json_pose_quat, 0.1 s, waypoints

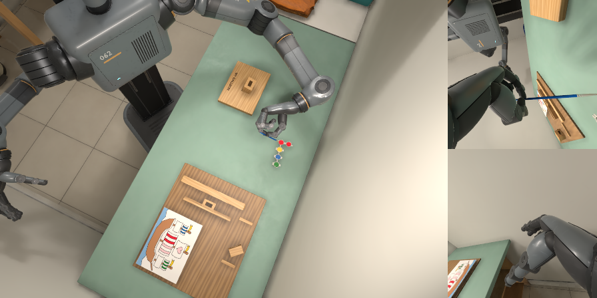R 283 -505 911, 82 29 -49, 33 -94 -1, 96, tips 17 -13 122, 29 106 124, 6 107 125, -18 107 121. L 573 183 900, 44 -80 -41, 87 48 0, 0, tips 17 -38 107, 24 -50 109, 6 -44 69, -13 -41 61. Camera 675 -83 1654, -19 17 -97, 63 78 1
{"right": {"position": [0.283, -0.505, 0.911], "rotation": [0.088, -0.852, -0.145, -0.496], "gripper": 0.096, "thumb": [0.017, -0.013, 0.122], "index": [0.029, 0.106, 0.124], "middle": [0.006, 0.107, 0.125], "ring": [-0.018, 0.107, 0.121]}, "left": {"position": [0.573, 0.183, 0.900], "rotation": [0.469, 0.427, 0.723, -0.274], "gripper": 0.000, "thumb": [0.017, -0.038, 0.107], "index": [0.024, -0.050, 0.109], "middle": [0.006, -0.044, 0.069], "ring": [-0.013, -0.041, 0.061]}}

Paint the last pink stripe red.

{"left": {"position": [0.573, 0.184, 0.896], "rotation": [0.472, 0.418, 0.724, -0.281], "thumb": [0.018, -0.041, 0.106], "index": [0.024, -0.046, 0.106], "ring": [-0.013, -0.041, 0.062]}}
